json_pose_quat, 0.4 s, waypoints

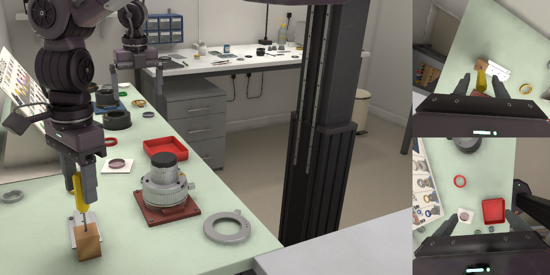R 380 -201 174, 0 0 -100, -100 0 0, 110. L 585 194 136, 2 1 -100, 40 -92 -1, 51. Base. Camera 611 774 471, -38 -84 -40, -91 41 1
{"right": {"position": [0.380, -0.201, 0.174], "rotation": [0.000, 0.707, -0.707, 0.001], "gripper": 0.110}, "left": {"position": [0.585, 0.194, 0.136], "rotation": [0.005, -0.979, -0.202, -0.010], "gripper": 0.051}, "base": [0.000, 0.000, 0.000]}

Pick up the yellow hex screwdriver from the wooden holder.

{"left": {"position": [0.586, 0.195, 0.106], "rotation": [0.004, -0.979, -0.202, -0.012]}}
